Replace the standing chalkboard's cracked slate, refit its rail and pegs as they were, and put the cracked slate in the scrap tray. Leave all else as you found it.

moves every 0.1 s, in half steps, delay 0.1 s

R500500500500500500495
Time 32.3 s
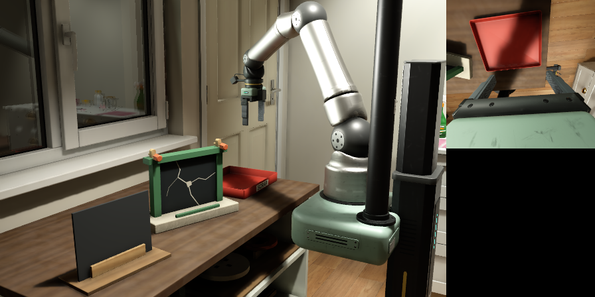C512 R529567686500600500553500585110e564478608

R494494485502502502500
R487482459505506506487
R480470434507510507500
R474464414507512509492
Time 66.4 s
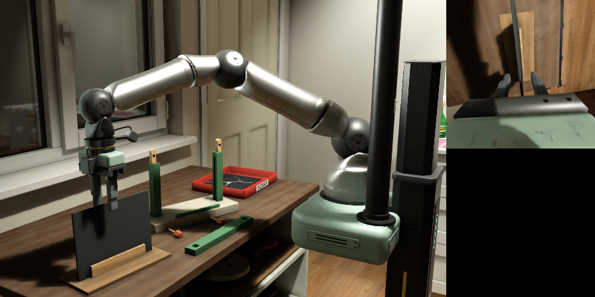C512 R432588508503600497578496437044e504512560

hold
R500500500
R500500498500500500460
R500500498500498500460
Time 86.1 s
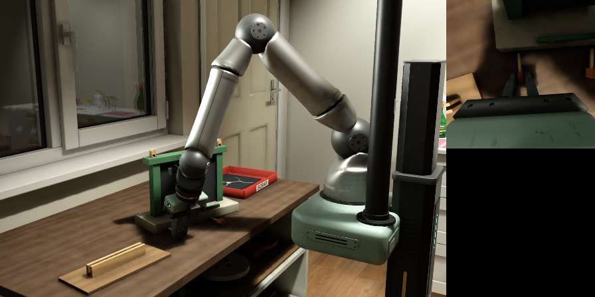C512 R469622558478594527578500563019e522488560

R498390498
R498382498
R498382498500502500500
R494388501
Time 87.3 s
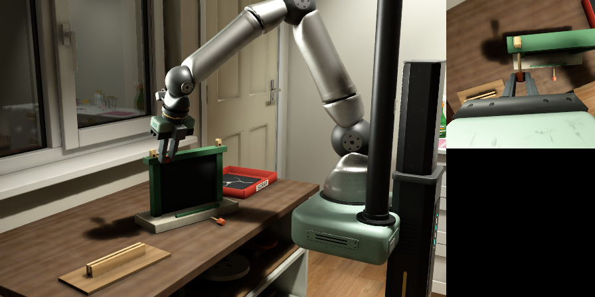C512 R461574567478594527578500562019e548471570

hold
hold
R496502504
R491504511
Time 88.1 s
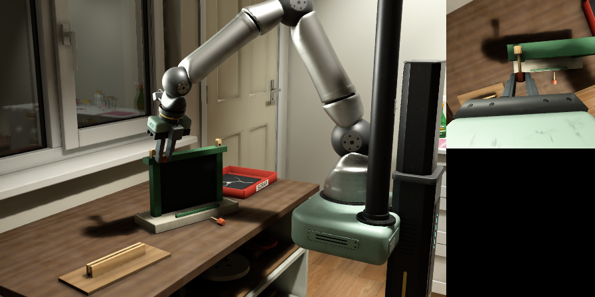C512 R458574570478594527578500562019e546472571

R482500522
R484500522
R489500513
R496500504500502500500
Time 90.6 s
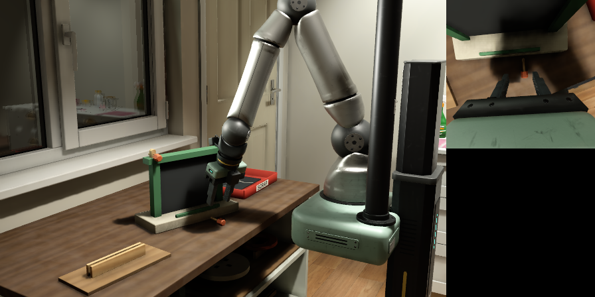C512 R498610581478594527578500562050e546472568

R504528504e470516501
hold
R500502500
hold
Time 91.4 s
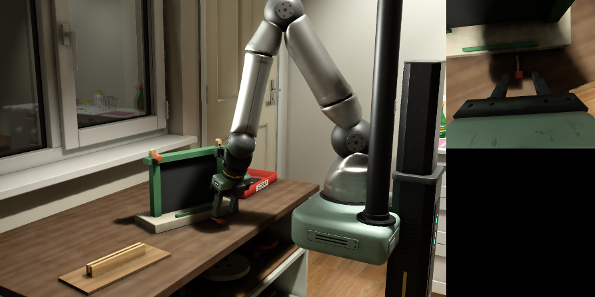C512 R500617581478594527578500562050e539476568

R494536497
R498528498
R498516500
R500506500
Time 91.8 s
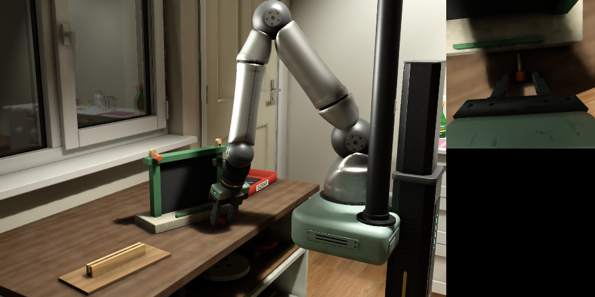C512 R499624581478594527578500562050e531481570

hold
R500500500500500500460
R500500500500500500460
R500500500500500500460
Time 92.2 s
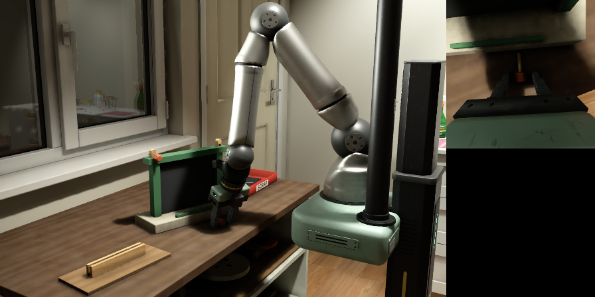C512 R498625581478594527578500562050e531482571

R500500500500500500479
hold
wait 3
R500472500
R502440502
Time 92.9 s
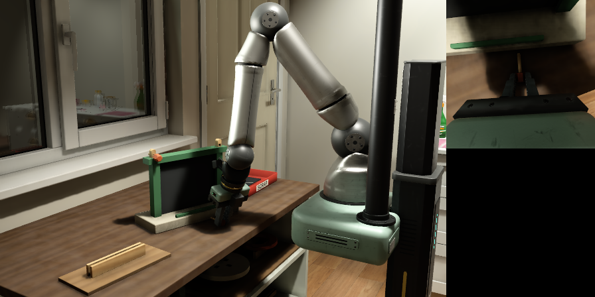C512 R498625581478594527578500562019e531482571

R509416507
R514404515
R527400521
R535404528
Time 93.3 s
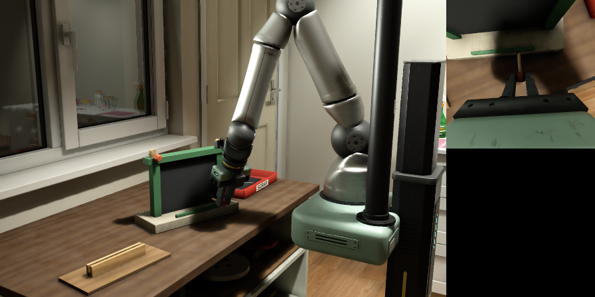C512 R500608582478594527578500562019e550470567

R538406532
R540408534
R534414536
R525422539
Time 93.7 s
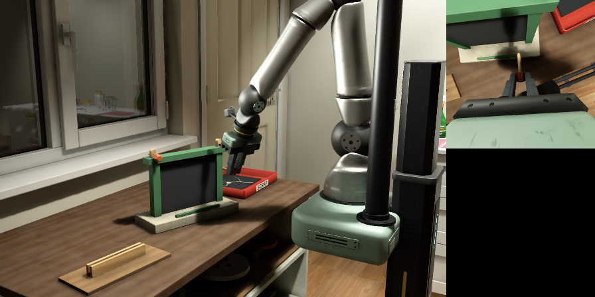C512 R508586589478594527578501562019e580463562

R503446546
R486472550
R477492543
R479500531
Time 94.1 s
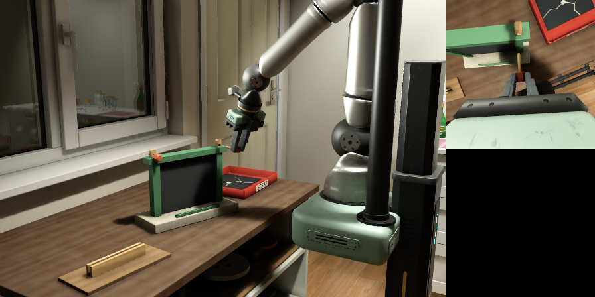C512 R510573599478594527578500562019e590463559

R486502518
R493502509
hold
hold
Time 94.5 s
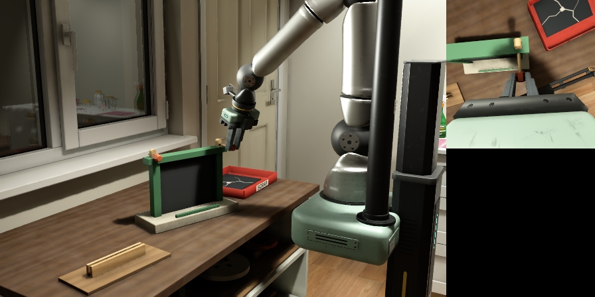C512 R507574604478594527578500562019e586463562

hold
R496502504
R493504509
R489504513
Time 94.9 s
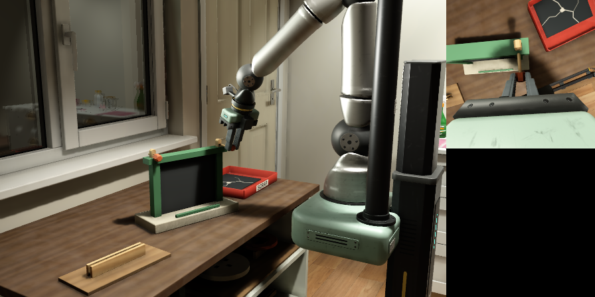C512 R506574605478594527578500562019e585463562

R489502513
R486500518
R484500522
R482500522
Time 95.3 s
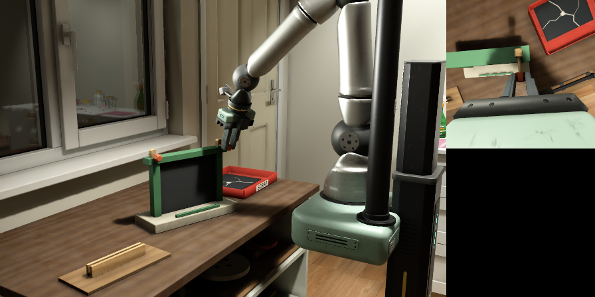C512 R503574608478594527578500562019e582463564

R482498520
R489500513
hold
hold
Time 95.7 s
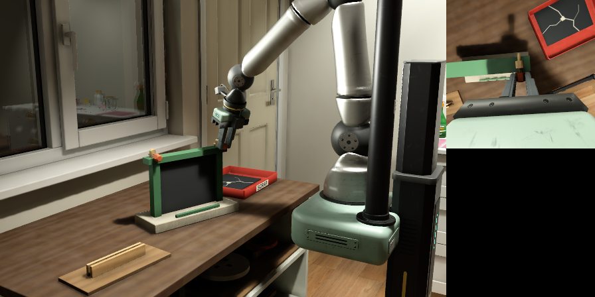C512 R501574612478594527578500562019e578463566

R500500498500500500531
hold
hold
hold
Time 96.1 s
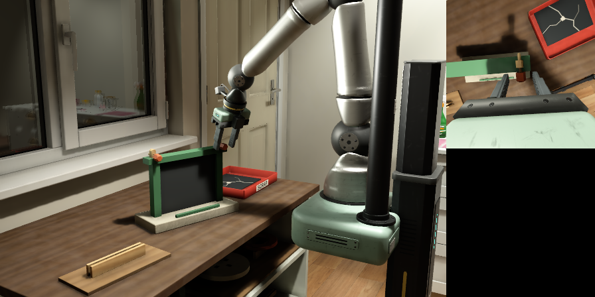C512 R501574612478594527578500562050e578463566

R504500498
R514494484
R525482469500500500509
R532466460
R535454458500500500513
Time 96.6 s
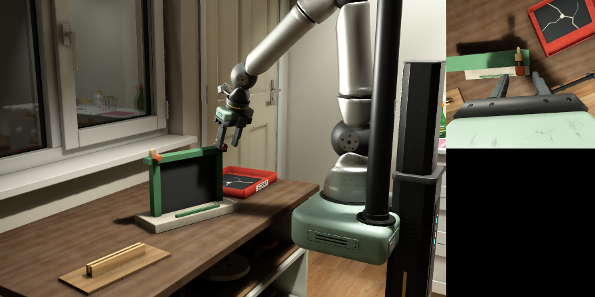C512 R503572608478594527578500562060e583463563

R532444460
R526440465500500498507
R519450476
R514464484
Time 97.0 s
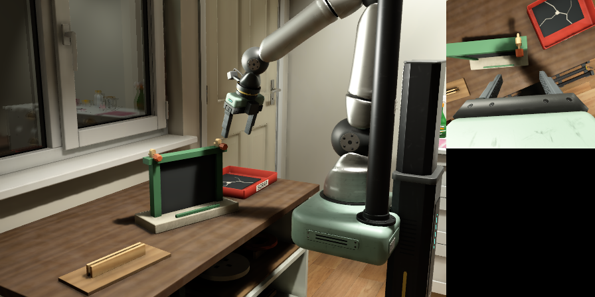C512 R510560599478594527578500562080e599464556

R507482491498500500500
hold
hold
R498500500
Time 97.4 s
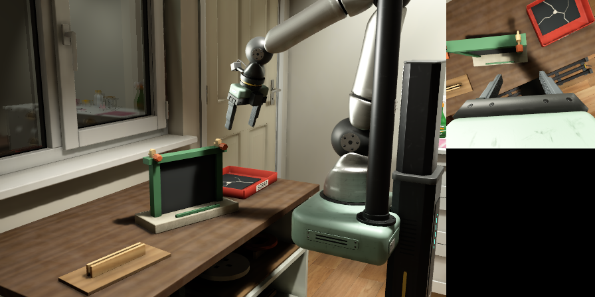C512 R512556597478594527578500562080e604464554

hold
hold
hold
hold
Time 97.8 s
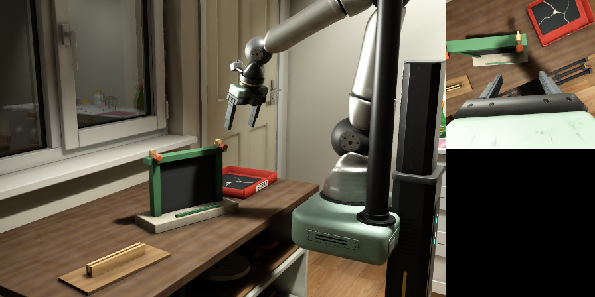C512 R512556597478594527578500562080e603464554

hold
hold
hold
hold
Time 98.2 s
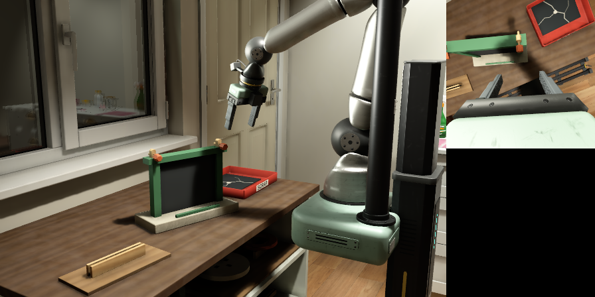C512 R512556597478594527578500562080e603464554

done
